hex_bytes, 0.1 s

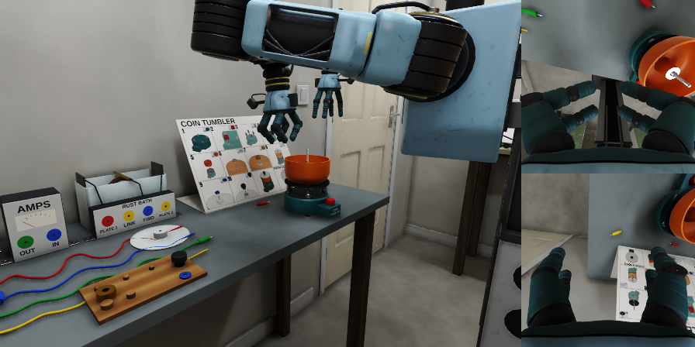R 239 49 1101, 0 100 0, -62 0 -79, 112, tips 19 -66 131, 19 66 131, -19 66 131, -19 -66 131. L 55 111 768, 9 99 -6, 54 0 84, 26, tips 19 21 109, 19 -21 109, -19 -21 109, -19 21 109. Base. Camera 321, 0 23 97, 100 1 0

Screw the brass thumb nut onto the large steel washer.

80080080080080080000080080080080080080080080080080080080085D6E07FB7EE809737C3F800800800800800800800800800800800800800800800
